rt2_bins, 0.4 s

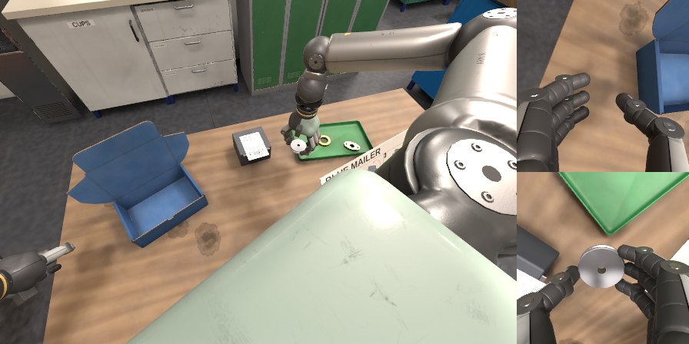R 402 -461 117, 0 -1 -100, -91 -41 1, 50, tips 0 -36 144, 23 26 146, 0 32 147, -23 22 145. L 510 257 143, 48 -24 -84, -13 -97 20, 31, tips 0 25 145, 23 -23 147, 0 -24 147, -23 -24 146. Base. Head -39 57. Camera 108 -45 717, 42 -34 -84, -63 -78 0

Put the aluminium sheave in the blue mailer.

0 129 203 132 129 128 108 184 128 128 128 128 128 128 128 128 128 128 128 128 128 129 128 128 128 128 193 128 128 128 128 128 128 128 128 128 128 128 128 128 128 128 128 128
